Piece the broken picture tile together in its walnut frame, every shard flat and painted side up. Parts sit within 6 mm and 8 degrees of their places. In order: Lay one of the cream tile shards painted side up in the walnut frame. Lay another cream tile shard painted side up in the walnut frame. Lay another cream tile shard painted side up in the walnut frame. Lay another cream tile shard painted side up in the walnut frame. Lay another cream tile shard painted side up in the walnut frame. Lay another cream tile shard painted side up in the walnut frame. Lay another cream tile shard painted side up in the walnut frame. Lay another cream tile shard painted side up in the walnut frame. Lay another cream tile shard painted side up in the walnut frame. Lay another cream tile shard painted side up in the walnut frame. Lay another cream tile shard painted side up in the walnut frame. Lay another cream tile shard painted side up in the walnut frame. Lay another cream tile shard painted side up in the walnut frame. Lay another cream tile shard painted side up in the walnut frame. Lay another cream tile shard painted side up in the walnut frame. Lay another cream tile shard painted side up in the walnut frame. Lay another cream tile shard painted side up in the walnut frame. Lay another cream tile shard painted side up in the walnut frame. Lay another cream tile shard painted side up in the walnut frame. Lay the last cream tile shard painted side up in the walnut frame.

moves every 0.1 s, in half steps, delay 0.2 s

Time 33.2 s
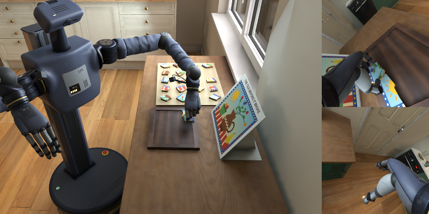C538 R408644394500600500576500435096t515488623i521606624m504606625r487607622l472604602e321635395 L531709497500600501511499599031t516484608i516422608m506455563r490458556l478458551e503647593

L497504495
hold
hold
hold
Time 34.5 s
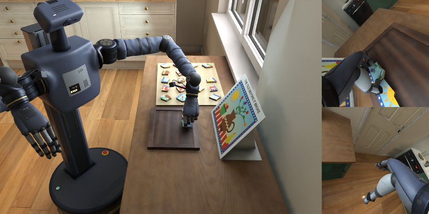C538 R408644394500600500576500435096t515488623i521606624m504606625r487607622l472604602e321635395 L530714495498600500515500599031t516484608i516422608m506455563r490458556l478458551e505650588

L503506503
L503502503
L501500501
hold
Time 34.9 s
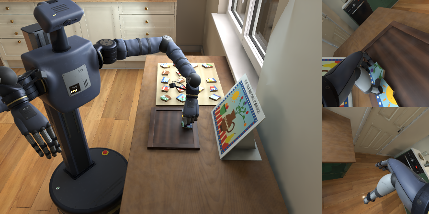C538 R408644394500600500576500435096t515488623i521606624m504606625r487607622l472604602e321635395 L530716495498600500515500599031t516484608i516422608m506455563r490458556l478458551e505650588

hold
Lt500495499i501505499
L500498500t500499500i500501500
Lt500501501i500499501
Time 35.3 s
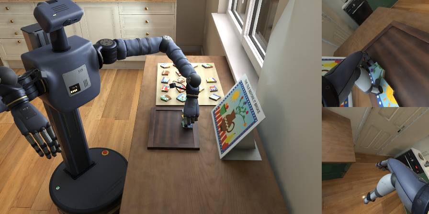C538 R408644394500600500576500435096t515488623i521606624m504606625r487607622l472604602e321635395 L530716495498600500514500599031t516484608i516422608m506455563r490458556l478458551e505650588

hold
L500498500m500500501r500500501l500500501
Li500499501m500501505r500500503l500501504
L500496500t500501500m500500506r500501504l501503504
L500484500m500500506r500502507l501501504
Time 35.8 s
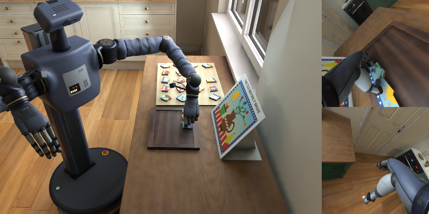C538 R408644394500600500576500435096t515488623i521606624m504606625r487607622l472604602e321635395 L530716495498600500515500599032t516485609i516421609m506455563r490458556l478458551e505650588

L500468503500498500500m500500506
L501462514500492500500m500501505r500500503l500500502
L499464528500486500500r500500502l500500502
L499464550500474500500r500500502
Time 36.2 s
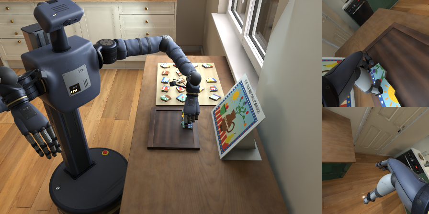C538 R408644394500600500576500435096t515488623i521606624m504606625r487607622l472604602e321635395 L530712495498600500514500599033t516486609i516420610m506455571r490460563l478460556e505649589

L499466571500462500500l500500502
L499474592500452500500
L498486608500444500500r500500501
L497500618501438499500l501500501
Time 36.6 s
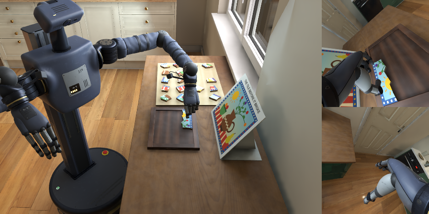C538 R408644394500600500576500435096t515488623i521606624m504606625r487607622l472604602e321635395 L530705506499600500495500600033t516486609i516420610m506456574r490460565l478460558e499646601

L497510621501436499500
L499516616500438500500
L498520608500442500500
L499524592500450500500e433494540
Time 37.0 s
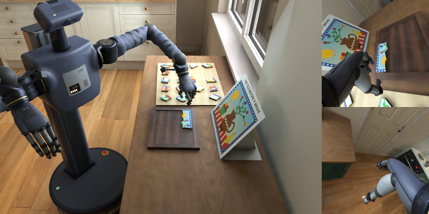C538 R408644394500600500576500435096t515488623i521606624m504606625r487607622l472604602e321635395 L530704530500600500452500588033t516486609i516420610m506456574r490460566l479460559e480644620

L499528574501460501500
L500528551503472500500
L499528534503482500500
L500516516
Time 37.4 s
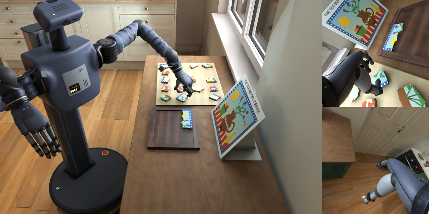C538 R408643394500600500576500435096t515488623i521606624m504606625r487607622l472604602e320634395 L530709551500600499423500564033t516486609i516420610m506456574r490460566l479460559e465642629

L500506506500498500500
hold
L500500500
hold
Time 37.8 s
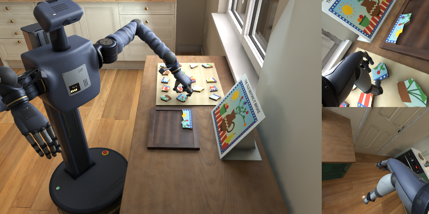C538 R408644394500600500576500435096t515488623i521606624m504606625r487607622l472604602e320634395 L529713555500600500418500557033t516486609i516420610m506456574r490460566l479460559e463641630

L498508496500496500500
L498518496500492500500
L499520499
L499518499
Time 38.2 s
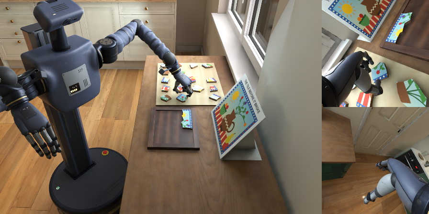C538 R408644394500600500576500435096t515488623i521606624m504606625r487607622l472604602e320634395 L529714555500600500417500556033t516486609i516420610m506456574r490460566l479460559e463641630

L500512500
L500508500
hold
hold
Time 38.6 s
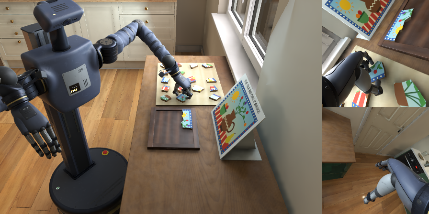C538 R408644394500600500576500435096t515488623i521606624m504606625r487607622l472604602e320634395 L529717555500600500416500555033t516486609i516420610m506456574r490460566l479460559e465642629

hold
Lt500495498i500505498
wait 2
Lt500501500i500498500
Lt500499500i500501500r500500499
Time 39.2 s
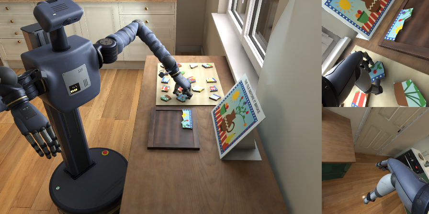C538 R408644394500600500576500435096t515488623i521606624m504606625r487607622l472604602e320634395 L529718555500600500416500555028t516483607i516423608m506456574r490460566l479460559e465642629

Lt500497500i500503500m500500497r500500497l500500498
Lt500495499i501505498
Lm500500497r500500497l500500497
Lm500500497r500500497
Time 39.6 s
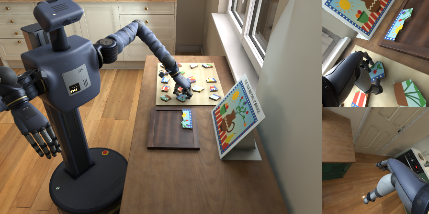C538 R408644394500600500576500435096t515488623i521606624m504606625r487607622l472604602e320634395 L529718555500600500416500555028t516483608i516423608m506456573r490460565l479460559e465642629

Li501505498m500500497r500500497l501499498
Lt501493498i501507498m500500497r500500497l501499498
L500498500m500500497r500500497l501499498
L500492500
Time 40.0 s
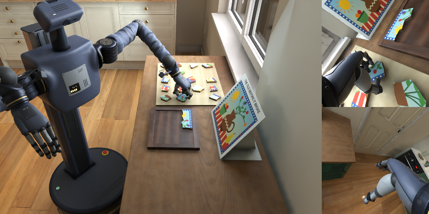C538 R408644394500600500576500435096t515488623i521606624m504606625r487607622l472604602e320634395 L529718555500600500416500555028t516483607i516423608m506456568r490460561l479460555e465642629

L500484500i501508498m500500497r500499497l500500498
L499476501
L498468496500504500500
L500464484500514500500m500499498r499499499l500499498
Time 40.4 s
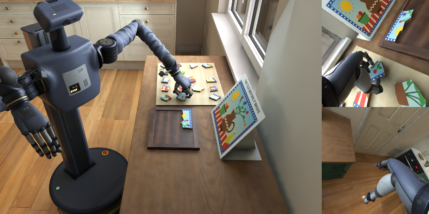C538 R408644394500600500576500435096t515488623i521606624m504606625r487607622l472604602e320634395 L529715555500600500416500555028t517483607i516423608m506456565r490459558l479459553e464641630

L501464469500528500500
L500466455500542500500e523506489
L501472442500558500500t499493498r500499499
L501478426500572500500
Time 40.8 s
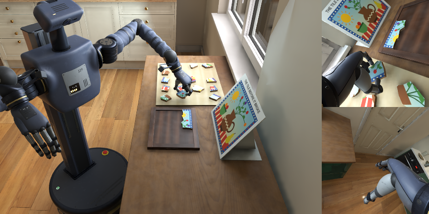C538 R408644394500600500576500435096t515488623i521606624m504606625r487607622l472604602e320634395 L529708550500600500425500566029t517483607i516423608m506455563r490458557l478458551e465641629

L502486416500582500500
L501492408499588501500
L501498405499590501500
L500500406500590500500
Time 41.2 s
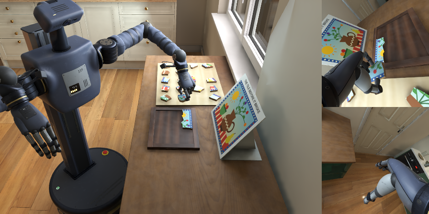C538 R408643394500600500576500435096t515488623i521606624m504606625r487607622l472604602e321635395 L529704534500600500471500596028t516482607i516423608m506455563r490458556l478458551e477643623

L500498406499590499500e593508392
L500498406497592500500e586508376
L501500405499592499500e577510362
L500506406500590500500e564514349
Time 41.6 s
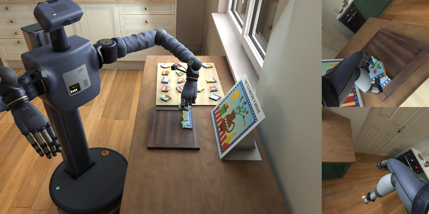C538 R408643394500600500576500435096t515488623i521606624m504606625r487607622l472604602e321635395 L530704514500600500537500593028t516482607i516422608m506455563r490458556l478458551e497646603

L500510409500586500500e547510347
L500514415500582500500e529512347
L500516425500572500500e513510359
L499520438500560500500
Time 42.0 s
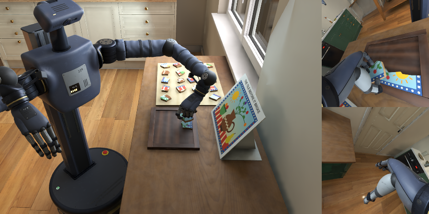C538 R408644394500600500576500435096t515488623i521606624m504606625r487607622l472604602e320634395 L530706494499600500587501550028t516482607i516422608m506455563r490458556l478458551e511648572

L500522455500546497500
L501522469500530497500
L500516482501518499500
hold
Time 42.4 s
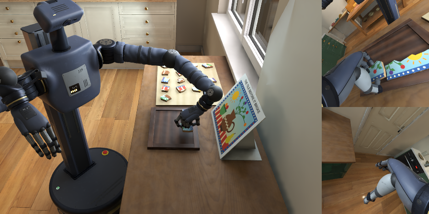C538 R408644394500600500576500435096t515488623i521606624m504606625r487607622l472604602e321635395 L530710481499600500599501511028t516482607i516422608m506455563r490458556l478458551e512650545

hold
L500500503
hold
hold
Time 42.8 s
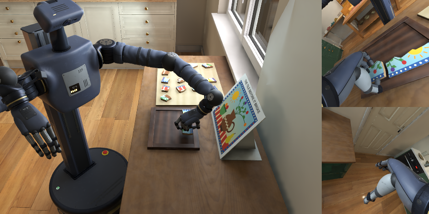C538 R408644394500600500576500435096t515488623i521606624m504606625r487607622l472604602e321635395 L530711480500600501600500506028t516482607i516422608m506455563r490458556l478458551e511652539

L500500500497500500500
L501504501493500499500
L504508501489500501500
L504510501489500501500
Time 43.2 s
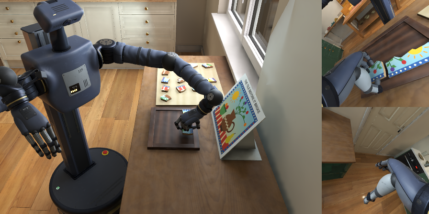C538 R408644394500600500576500435096t515488623i521606624m504606625r487607622l472604602e321635395 L530712480500600499600500506028t516482607i516422608m506455563r490458556l478458551e511652540

L501510501
L499508501
L499506501
L499506501
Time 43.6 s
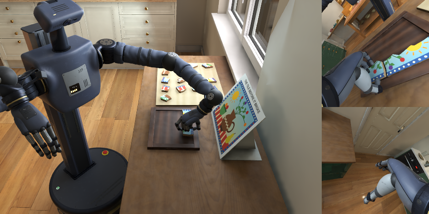C538 R408644394500600500576500435096t515488623i521606624m504606625r487607622l472604602e321635395 L531714480500600493600501506028t516482607i516422608m506455563r490458556l478458551e511653543

L499508501
L501508501
L503508503
L503506503
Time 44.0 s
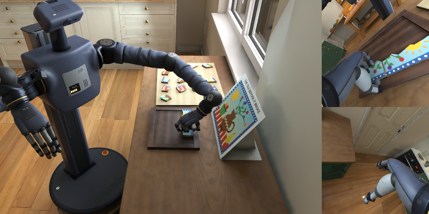C538 R408644394500600500576500435096t515488623i521606624m504606625r487607622l472604602e321635395 L530716480500600493600501506028t516482607i516422608m506455563r490458556l478458551e511654543

hold
hold
Lt501494498r500499500
Lt500497499i500504499
Lt500501500i500500501r500501500
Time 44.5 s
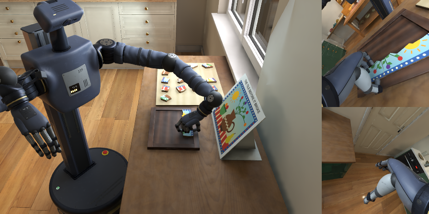C538 R408644394500600500576500435096t515488623i521606624m504606625r487607622l472604602e321635395 L531717480500600493600501506028t516482607i516422608m506455563r490458556l478458551e511655543

Li500499502r500501500
L500498500
hold
hold
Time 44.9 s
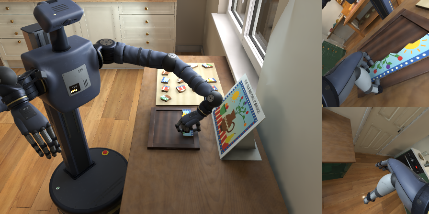C538 R408644394500600500576500435096t515488623i521606624m504606625r487607622l472604602e321635395 L531717480500600493600501506030t516483607i516421610m506455563r490458556l478458551e511655543

L500482500t500502501i500500498m500501505r500500503l500501504
L500466503m500501506r500501504l500501503
L497460516500496500500m500500506r500502507l501502506
L492462530501492501500t499502502i499498502m500500506l500500503e506478548
L490464553501486501500m500500505r500501504l500500503e505476576
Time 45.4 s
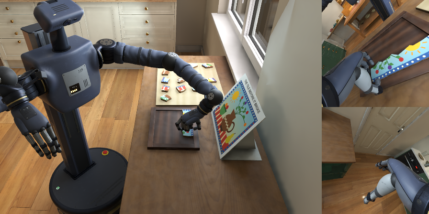C538 R408644394500600500576500435096t515488623i521606624m504606625r487607622l472604602e321635395 L531713481500600493600500506031t516484608i516421609m506456567r490458559l478459553e512653543

L486468576501478501500m500501504r500500502l500500502e501478605
L480474598501472501500m500500502r500500502
L476482615501468501500
L475490628501466501500l500500501
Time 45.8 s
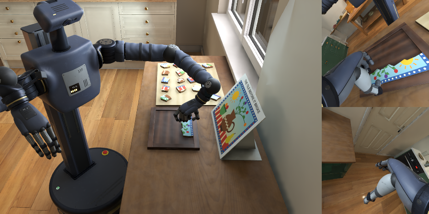C538 R408644394500600500576500435096t515488623i521606624m504606625r487607622l472604602e321635395 L529705491500600494599501516033t515486610i515419611m506456573r490460564l478460557e513648559

L473498633501464501500r500500501
L471500635501462501500
L471500635503462503500l501501501
L474500635503462503500
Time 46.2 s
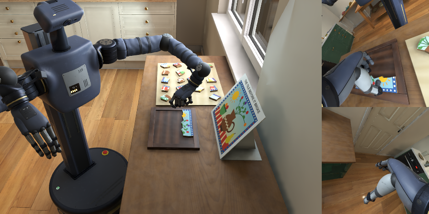C538 R408644394500600500576500435096t515488623i521606624m504606625r487607622l472604602e321635395 L523703518502600495591500541034t515487610i515419611m506456574r490460566l478460559e504647591

L474500635501462501500
L473500633501464501500
L473500633503464503500e391486577
L474504635503462503500e389490565
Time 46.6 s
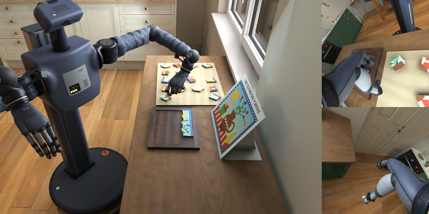C538 R408644394500600500576500435096t515488623i521606624m504606625r487607622l472604602e321635395 L517703547502600497576500565034t515486610i515419611m506456574r490460566l479461560e484644617

L473510633500462503500e394490550
L474516626500466503500e406488537
L476522615503470503500e422490525
L482526596503474503500e440498516
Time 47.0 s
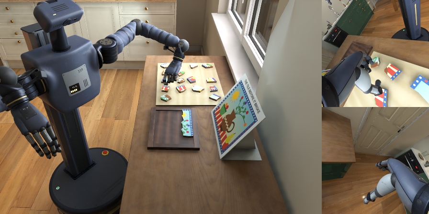C538 R408643394500600500576500435096t515488623i521606624m504606625r487607622l472604602e321634395 L512704576502600498555501584034t515486610i515419611m506456574r490460566l479461560e460641631

L486528579501478501500e459498510
L491528556501484501500e473500506
L492526536501490501500e487502502
L497514516
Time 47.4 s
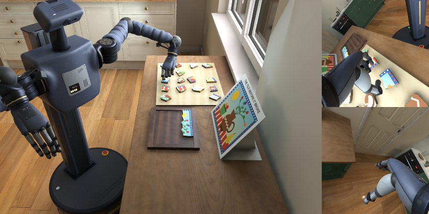C538 R408643394500600500576500435096t515488623i521606624m504606625r487607622l472604602e320634395 L507709598500600499537501593034t515486610i515419611m506456574r490460566l479461560e447640635

L499504504
hold
hold
L499510501
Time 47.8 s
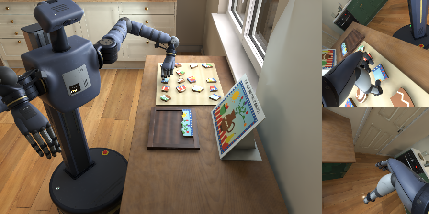C538 R408644394500600500576500435096t515488623i521606624m504606625r487607622l472604602e321635395 L506713603500600500532501595034t515486610i515419611m506456574r490460566l479461560e445640636

L500520503
L500520503
L500516500
L499512499
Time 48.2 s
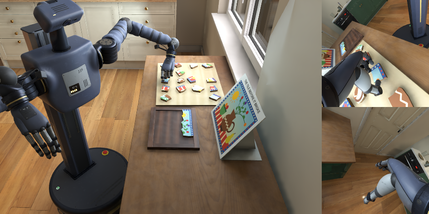C538 R408644394500600500576500435096t515488623i521606624m504606625r487607622l472604602e321635395 L506715603500600500533500595034t515486610i515419611m506456574r490460566l479461560e446640636

L500508500
hold
hold
Lt501496497
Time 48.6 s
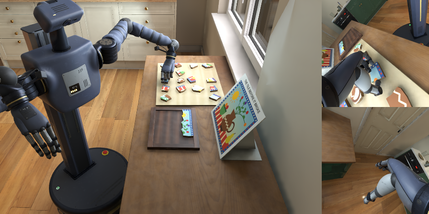C538 R408644394500600500576500435096t515488623i521606624m504606625r487607622l472604602e321635395 L506718603500600500533500595034t515486610i515419611m506456574r490460566l479461560e446641635

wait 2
Lt501497499
Li500502500
Lt501496499i501505499m500500499r500499498l500500499
Lt500494499i501508499m500500497r500500497l500500497
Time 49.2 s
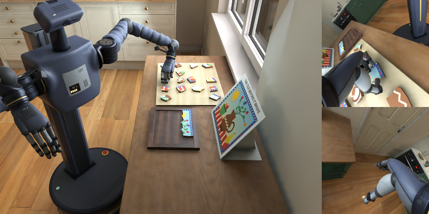C538 R408644394500600500576500435096t515488623i521606624m504606625r487607622l472604602e321635395 L506718603500600500533500595030t516483607i515419611m506456574r490460566l479461560e446641635

Lt500493498l501500497
Lm500500497r500500497
Lt500494498i501504499m500500497r500500497l501499497
Li501506499m500500497r500500497
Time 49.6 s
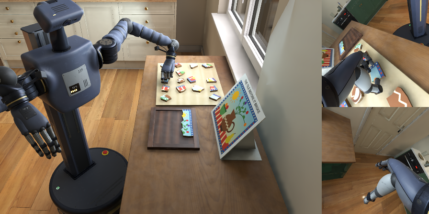C538 R408644394500600500576500435096t515488623i521606624m504606625r487607622l472604602e321635395 L506717603500600500533501595028t516482607i515421610m506456571r490460563l479461557e446641635

Lt500493499m500500497r500500497l500500498
Lm500500497r500500497l500500498
hold
L500496500m500500497r500499498l500499498
